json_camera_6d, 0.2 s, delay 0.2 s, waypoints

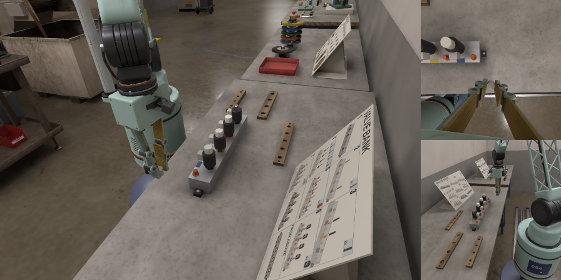R -149 76 724, 7 82 57, -52 52 -68, 24. Base. Camera 582, -7 -81 -59
{"arm": {"position": [-0.149, 0.076, 0.724], "rotation": [0.852, 0.247, -0.462, -0.518, 0.520, -0.679], "gripper": 0.024}, "base": [0.000, 0.000, 0.000]}

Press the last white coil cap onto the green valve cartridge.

{"arm": {"position": [-0.090, -0.016, 0.751], "rotation": [0.853, 0.255, -0.455, -0.517, 0.533, -0.670], "gripper": 0.000}, "base": [0.000, 0.000, 0.000]}
